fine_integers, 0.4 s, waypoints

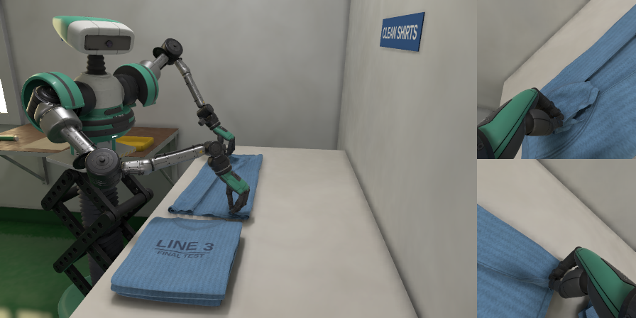R 575 2 34, -17 -4 -99, 95 25 -17, 0, tips 15 38 125, 22 49 125, 8 48 126, -13 47 122, -28 49 109. L 334 445 56, -1 -1 -100, -99 -16 1, 0, tips 14 -44 125, 21 -52 126, 1 -50 125, -12 -47 121, -28 -49 109. Base. Camera 1028 -1014 589, -37 87 -32, 92 40 0
57526,249,3449,-18509,-23944,2053,0,1540,3795,12525,2173,4893,12524,784,4818,12621,-1276,4738,12172,-2778,4898,10915,33434,44502,5571,23815,-20214,0,0,1407,-4371,12464,2137,-5219,12617,145,-5018,12548,-1249,-4710,12148,-2790,-4892,10894,0,0,0

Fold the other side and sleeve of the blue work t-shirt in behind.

57585,185,4330,-18771,-24272,1429,0,1969,7634,10550,1824,2807,11518,466,3723,12007,-1274,4757,12170,-2775,4971,10914,34916,45144,9263,24084,-19899,-5,0,1975,-7927,10499,1882,-3068,11587,461,-3927,11952,-1248,-4747,12148,-2780,-4950,10893,8,2,0
